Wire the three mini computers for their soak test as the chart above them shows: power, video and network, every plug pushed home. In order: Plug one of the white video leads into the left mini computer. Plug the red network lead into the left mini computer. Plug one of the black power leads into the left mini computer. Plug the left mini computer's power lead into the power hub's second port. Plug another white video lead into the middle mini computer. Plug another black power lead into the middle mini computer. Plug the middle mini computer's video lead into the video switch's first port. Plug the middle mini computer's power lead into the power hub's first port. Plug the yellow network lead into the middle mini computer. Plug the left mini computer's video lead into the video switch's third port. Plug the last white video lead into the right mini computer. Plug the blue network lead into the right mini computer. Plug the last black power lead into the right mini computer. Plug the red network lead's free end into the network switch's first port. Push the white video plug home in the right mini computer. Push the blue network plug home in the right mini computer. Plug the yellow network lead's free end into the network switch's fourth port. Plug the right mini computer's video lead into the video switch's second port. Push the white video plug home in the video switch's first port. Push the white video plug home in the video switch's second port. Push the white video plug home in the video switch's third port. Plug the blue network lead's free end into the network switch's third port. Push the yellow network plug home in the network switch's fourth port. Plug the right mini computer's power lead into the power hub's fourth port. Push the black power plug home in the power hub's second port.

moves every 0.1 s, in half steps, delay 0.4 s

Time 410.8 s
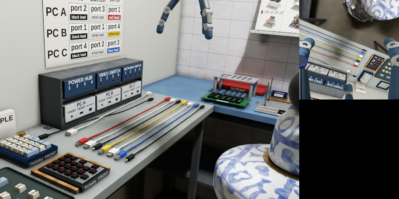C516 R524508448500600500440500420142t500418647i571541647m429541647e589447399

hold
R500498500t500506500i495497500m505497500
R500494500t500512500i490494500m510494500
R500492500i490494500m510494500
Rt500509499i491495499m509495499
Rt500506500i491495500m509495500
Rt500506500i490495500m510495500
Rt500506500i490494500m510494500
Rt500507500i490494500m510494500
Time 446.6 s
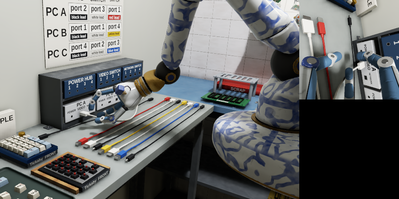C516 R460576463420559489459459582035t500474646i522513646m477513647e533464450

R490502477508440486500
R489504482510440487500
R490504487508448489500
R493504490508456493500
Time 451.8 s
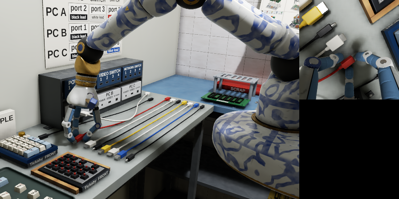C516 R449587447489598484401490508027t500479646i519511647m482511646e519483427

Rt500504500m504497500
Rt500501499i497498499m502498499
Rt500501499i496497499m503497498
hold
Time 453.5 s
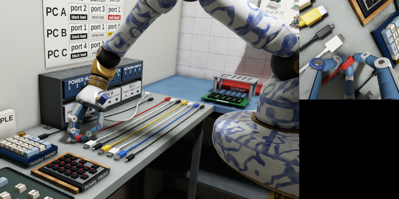C516 R449587447470585456405474514017t500485646i517510646m487509646e520479444

R504504505465500523500
R504502505468500523500
R502500504478500516500
hold
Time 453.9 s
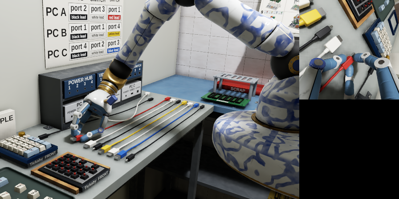C516 R450587448458566438410462521018t500485646i517510646m486509646e520482458

R500500500
hold
hold
hold
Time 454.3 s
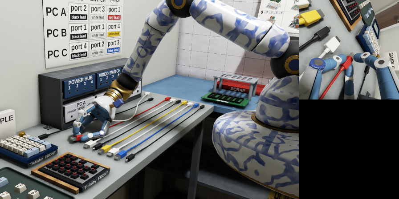C516 R450587448450547427415456529018t500485646i517510646m486508646e520490470

R501500498
R501502498
hold
hold
hold
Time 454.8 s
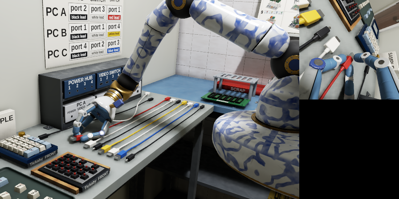C516 R450587448450547427415456529018t500485646i517510646m486508646e520490470

R501498498t500505498i496497498m506495497
Rt500508497i492495496m510493495
R500496500t500509496i491494495m511492494
R500494500
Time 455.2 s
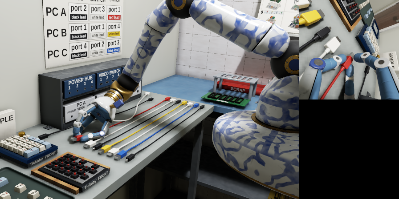C516 R450587448450547427415456529018t500485646i517510646m487509646e520490470

R500492500t500508496i496498498m509491494
R500490500t500509496i497498499m510490494
R500490500t500511495i495497498m513489492
R500490500t500513493i493496496m515488490
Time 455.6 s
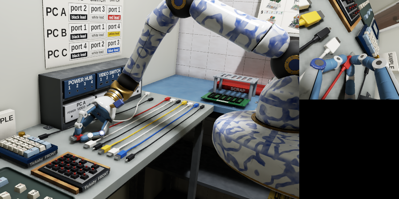C516 R450586448450547427415456529009t500486646i509505642m490510646e520489470

hold
Rt500513493m515487490
R500498500i493497496m515486489
hold
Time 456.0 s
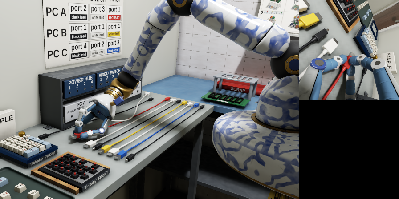C516 R450584448450547427415456529008t500487646i508504642m491510646e520488469

Rt500514493i492496496m516486488
Ri492496495
R504494501498510499500t500515492m517485487
R511484498498526499500i491496495m517484487
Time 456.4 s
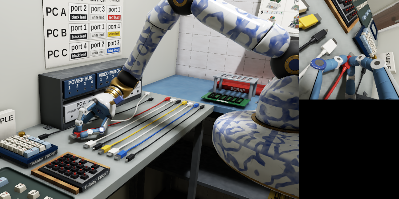C516 R450584448450547427415456529007t500487646i507504641m491510646e520488469

R519474504498542499500i491495494m518484486
R526474512498548496500t500516491i490495494
R528478523498550496500m519483485
R527484530497550498500i490495493
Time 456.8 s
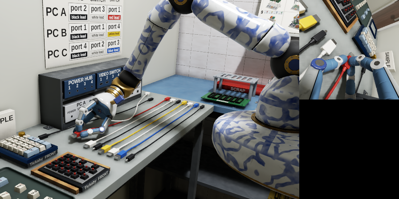C516 R451583448445547431418456536007t500487646i507504641m491510646e522484469

R528486539497552498500t500517490m520483484
R527490543497552498500t500518490i488494492m521482483
R525494546497550498500
R521498551497550498500e506486479
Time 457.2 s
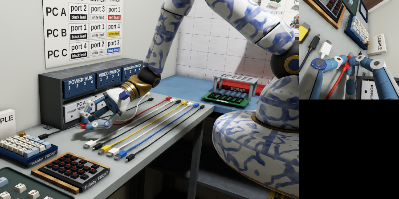C516 R456578453425547454435459564006t500487646i506503641m491510646e529473467

R519500554496552499500e500492477
R515502556497552500500e495496476
R508506556497552500500
R502508554497552500500
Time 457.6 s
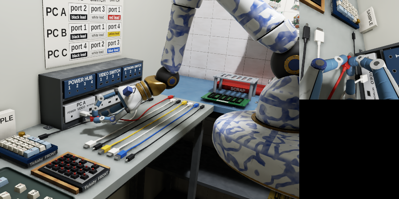C516 R461577464414548482461462584006t500488646i506503641m491510646e532468464

R497510550497552500500
R489512547496554502500
R481514538496548502500i489495493m521481483
R473514530499538502500
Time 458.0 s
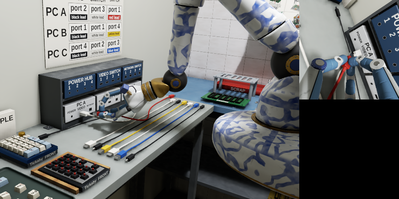C516 R463578474413548509490465593006t500488646i506503641m491510646e532468461

R474512521500526500500
hold
hold
Rt500519489i488493491m522483483
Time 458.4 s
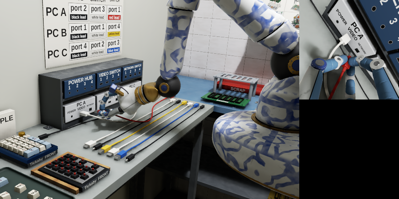C516 R461581484420548536523468592006t500488646i506503641m491509646e528470456

hold
hold
hold
R497498500
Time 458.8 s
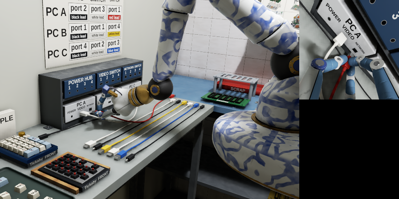C516 R459582486424548543530468590006t500488646i506503641m491509646e526472454

hold
hold
hold
R499498502504500505500
R496498505508502506500
